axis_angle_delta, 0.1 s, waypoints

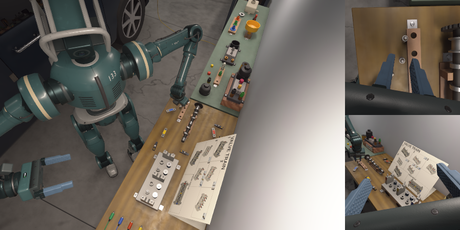R 380 -218 1251, 20 96 -18, 92 -12 38, 110. L 155 443 887, -11 34 -93, 95 30 -1, 27. Base. Camera 687 -89 1903, -40 36 -84, 55 83 9

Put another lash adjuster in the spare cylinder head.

left position: 0.0 0.0 -0.4; rotation: -0.33 0.03 -0.94 0.3
base: 0.0 0.0 0.0
